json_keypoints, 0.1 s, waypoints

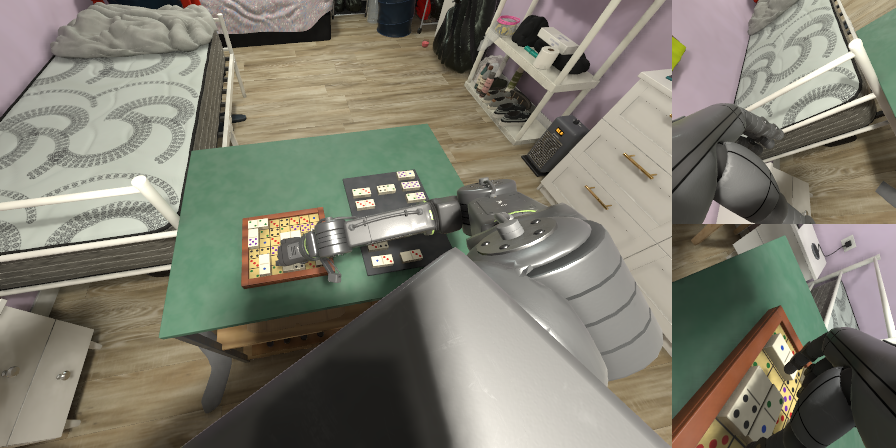R 415 -118 789, 33 -16 -93, 41 91 -1, 46, tips 13 0 104, 13 79 105, 6 37 61, -8 34 54, -18 32 48. L 434 365 1134, 0 0 -100, -100 0 0, 81, tips 13 10 103, 18 -89 104, 3 -90 105, -11 -90 102, -24 -88 86. Base. Head -35 57. Camera 110 -39 1417, 45 -31 -84, -57 -82 0
{"right": {"points": [375.8, -99.4, 900.8, 401.7, -148.2, 789.3, 428.6, -88.3, 788.8], "thumb": [12.8, -0.3, 104.4], "index": [12.5, 79.1, 105.2], "middle": [5.6, 36.8, 61.4], "ring": [-7.9, 34.0, 54.2], "little": [-17.5, 32.1, 48.3]}, "left": {"points": [433.9, 365.3, 1254.2, 383.3, 365.1, 1134.3, 483.9, 365.1, 1134.0], "thumb": [12.7, 10.4, 103.3], "index": [17.7, -89.0, 104.2], "middle": [3.4, -89.5, 105.2], "ring": [-10.5, -90.1, 102.1], "little": [-23.7, -87.9, 85.7]}, "base": [0.0, 0.0, 0.000], "head": [-0.605, 0.993]}

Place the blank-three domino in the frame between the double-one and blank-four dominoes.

{"right": {"points": [364.1, -151.4, 912.9, 376.6, -194.7, 796.7, 404.0, -133.8, 796.2], "thumb": [12.7, -1.2, 104.4], "index": [12.6, 79.5, 105.2], "middle": [5.6, 36.9, 61.7], "ring": [-8.0, 34.2, 55.1], "little": [-17.3, 32.2, 47.9]}, "left": {"points": [433.9, 364.8, 1254.3, 383.4, 364.8, 1134.4, 484.0, 364.8, 1134.2]}, "base": [0.0, 0.1, 0.000]}
